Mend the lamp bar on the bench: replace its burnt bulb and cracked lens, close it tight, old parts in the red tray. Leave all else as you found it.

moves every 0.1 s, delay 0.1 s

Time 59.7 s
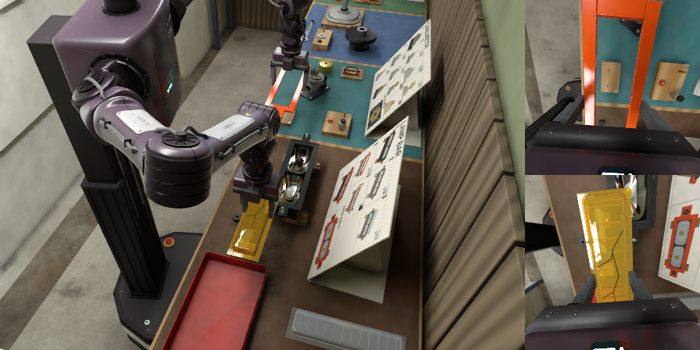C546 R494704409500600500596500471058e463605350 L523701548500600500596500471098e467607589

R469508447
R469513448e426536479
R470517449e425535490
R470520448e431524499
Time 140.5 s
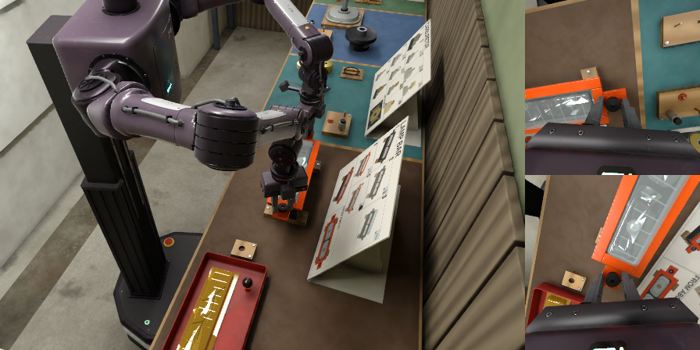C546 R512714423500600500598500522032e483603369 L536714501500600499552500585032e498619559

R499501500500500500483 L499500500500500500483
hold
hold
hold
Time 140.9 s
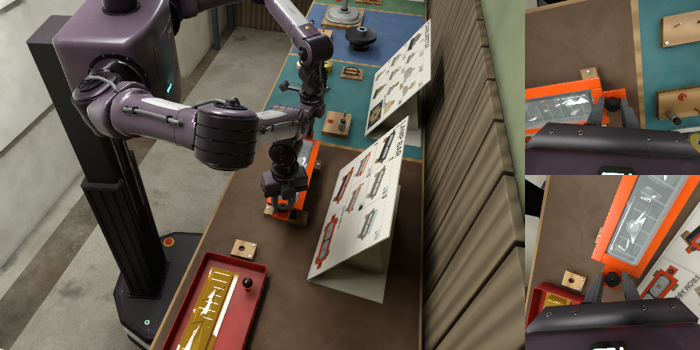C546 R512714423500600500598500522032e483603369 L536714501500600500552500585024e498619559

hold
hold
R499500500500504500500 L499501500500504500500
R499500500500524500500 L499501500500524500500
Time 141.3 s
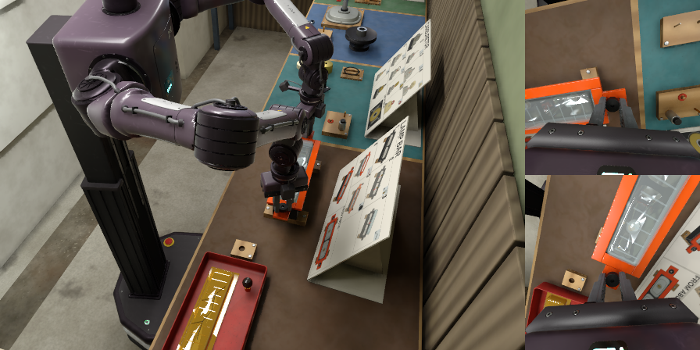C546 R512714423500600500598500521023e483603369 L536714501500600500553500585024e499619559

R499500500500545500500 L499501500500544500500e502491497
R499500500500553500500 L499501500500553500500
R499500500500554500500 L499501500500555500500
R499500500500555500500 L499501500500555500500e502488495
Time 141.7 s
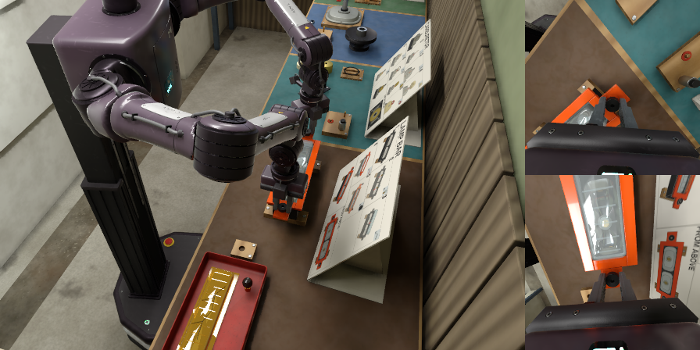C546 R512714423500600500590500456023e482607367 L536714501500600500594500534024e499616558

R499500500500555500500 L499501500499554500500
R499500500500555500500 L499501500499555500500
R499500500500554500500 L499501500499555500500e501487495
R499500500500554500500 L499501500499554500500
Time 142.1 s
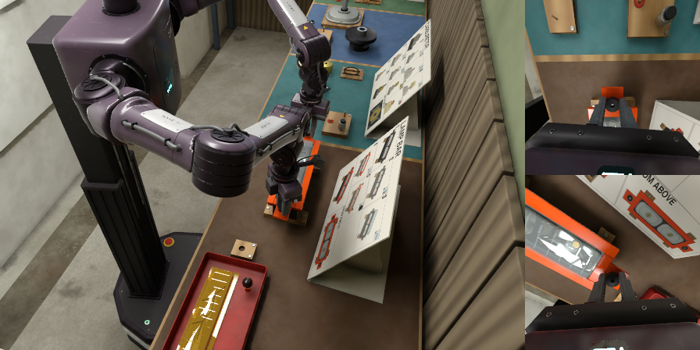C546 R512714423500600500527500404023e481613365 L536714501500600500588500452024e500611556

R499500500500555500500e499506498 L499501500500554500500
R499500500500555500500 L499501500500555499500
R499500500500555500500 L499501500499555500500e500496498
R499500501500555500500 L499501500499555500500e500501500
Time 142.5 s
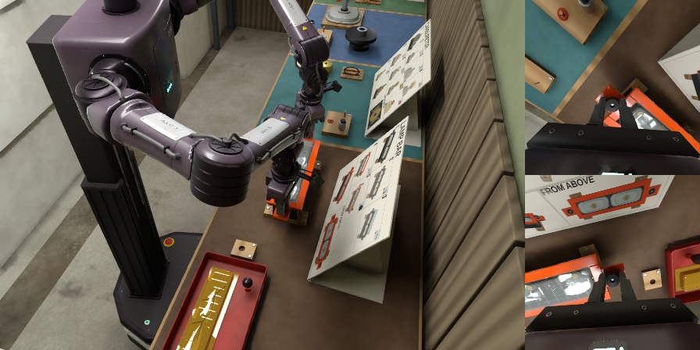C546 R512714423500600500446500416023e481616363 L536714501500600500523500403024e500605553

R499500501500555500500e500505500 L499501500499555499500e500501500
R499500501500555500500e501497502 L499501500499555499500e500502501
R499500501500554500500 L499501500499555500500
R499500501500555500500e501501501 L499501500499555500500e500502501
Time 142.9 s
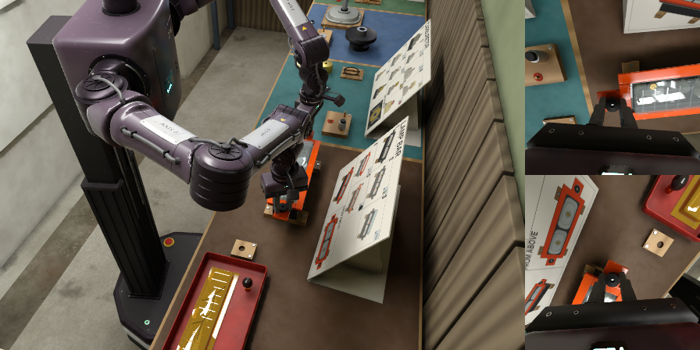C546 R512714423500600500401500485023e480618363 L536714501500600500442500418024e500605553

R499500501500555500500e502496502 L499501500499555500500e500505502
R499500501500555500500 L499501500499555500500e500502501
R499500501500556500500e501504500 L499501500499555500500
R499500501500556500500e501498501 L499501500499555500500e500501500
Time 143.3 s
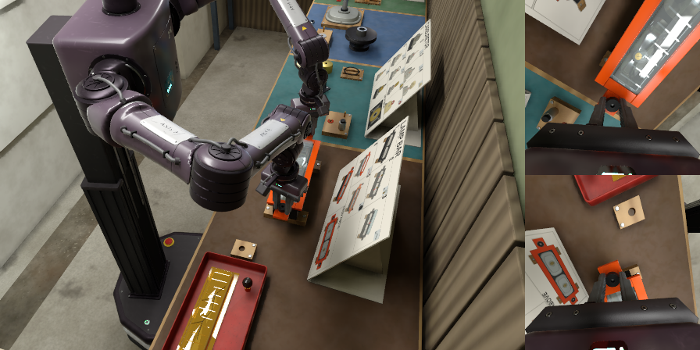C546 R512714423500600500423500564023e480619363 L536714501500600500401500489023e500605553

R499500501500555500500 L499501500499556501500
R500500501500555500500e499505499 L499501500500556501500e501497497
R500500501500552500500 L499501500500552500500e501490493
R500500500500533500500 L499501500500532500500
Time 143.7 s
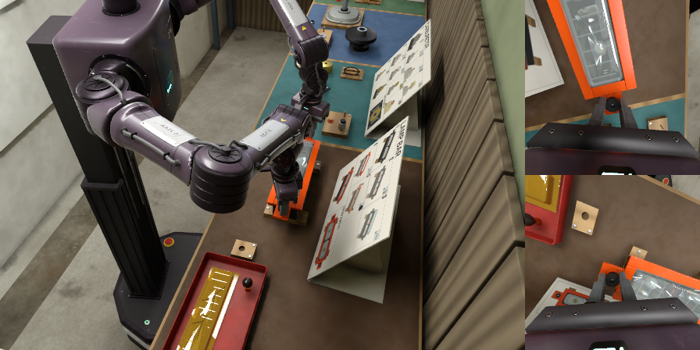C546 R512714423500600500495500600023e480619363 L536714501500600500425500566023e500604552

L499501500500512500500
hold
hold
R499500500500502500537 L499501501500502500537
hold
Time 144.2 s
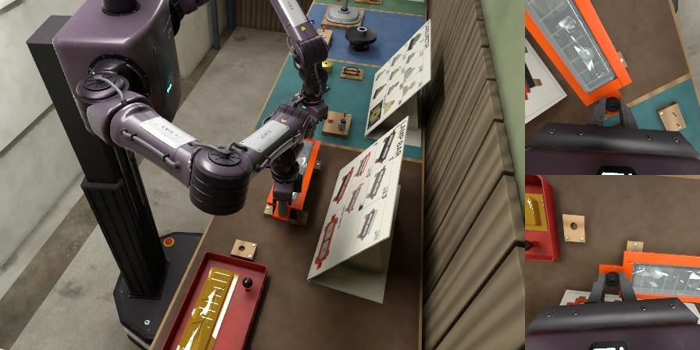C546 R512714423500600500513500599023e480621362 L536714501500600500438500579023e500602550

L499501500500501500500
hold
hold
R499501500
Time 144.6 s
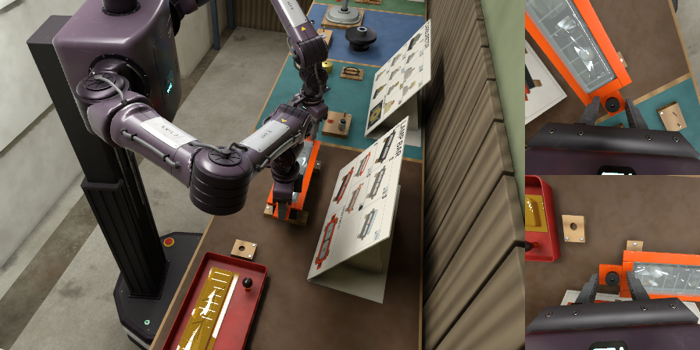C546 R512714423499600499515501599056e480621362 L536714501500600500439500579053e500602550

L499500501
hold
R500499504 L500499501
R500491504 L500491500
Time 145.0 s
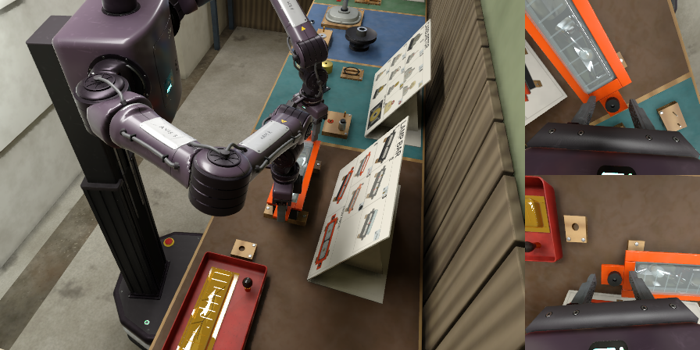C546 R512714422499600499515501599059e480621362 L535714501500600500439500579060e500602550

R499481504501499499500e499485499 L499482501e498496501
R496470505502497499500e497472498 L495473503e492484507
R491465504501494499500e495465498 L490468505
R483468502500489499500e492464497 L484468508
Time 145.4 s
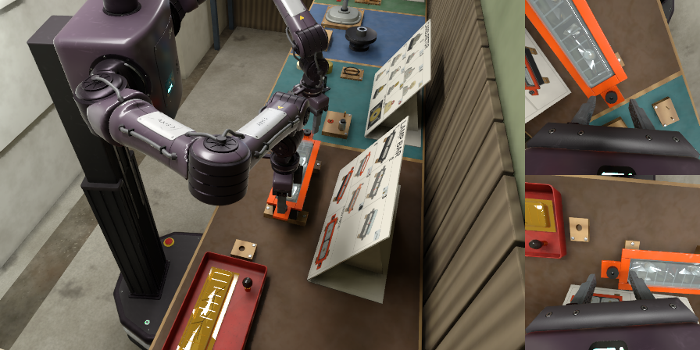C546 R511704424500600500512500599060e480614362 L535704501500600500439500579060e498597553

R476472502500484500500e490464498 L477470511
R471474503500480501500e488468497 L474472513
R469474503500479501500e487477495 L473475513
R475480502500483500500e489487495 L478481510
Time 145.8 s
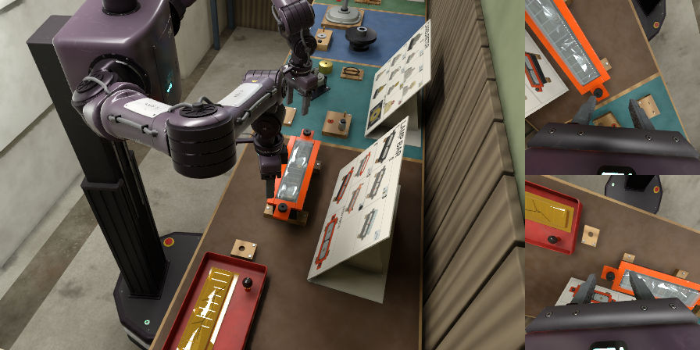C546 R500691425500600500486500599060e475598361 L525691506500600500439500579060e490590562

R484487501500489500500 L485487507
R492495500500495501500 L493495503
hold
R499501501
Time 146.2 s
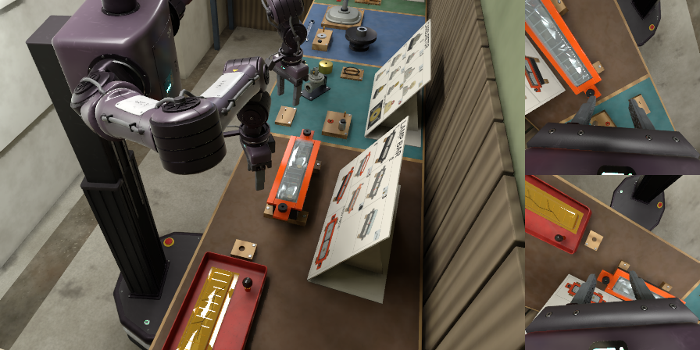C546 R494686425500600500472500596060e471594359 L520686509500600500439500579060e484587567

hold
hold
hold
L499500500
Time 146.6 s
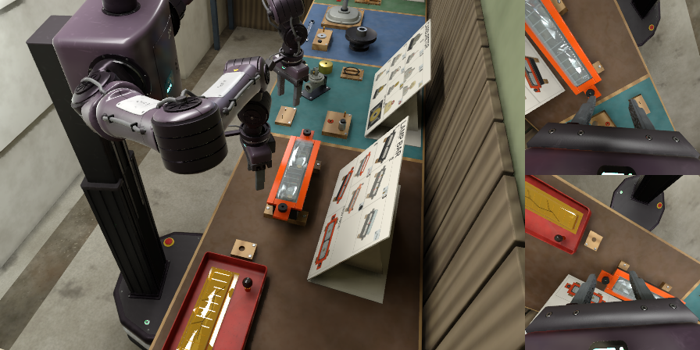C546 R494686425500600500472500596060e471594359 L520686509500600500439500579060e484587567

hold
hold
hold
hold
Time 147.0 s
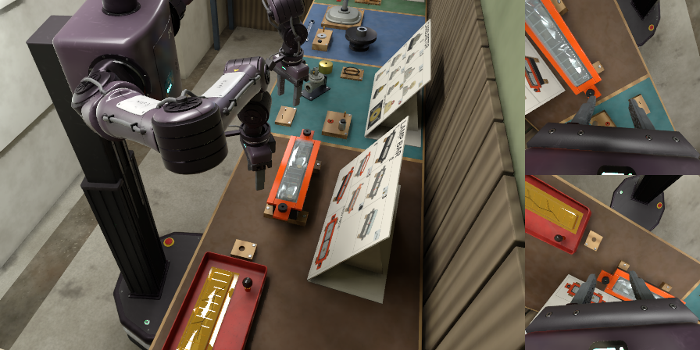C546 R494686425500600500472500596060e471594359 L520686509500600500439500579060e484587567

hold
hold
hold
hold
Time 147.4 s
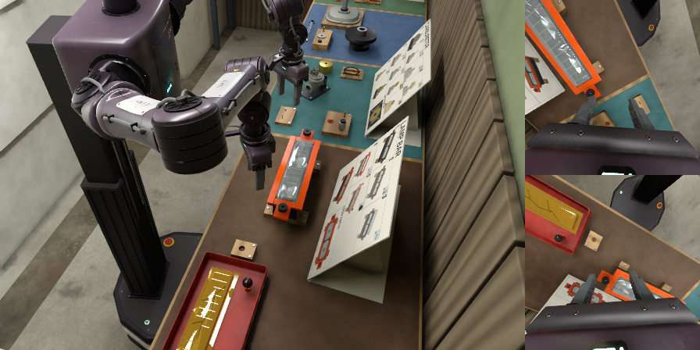C546 R494686425500600500472500596060e471594359 L520686509500600500439500579060e484587567

done
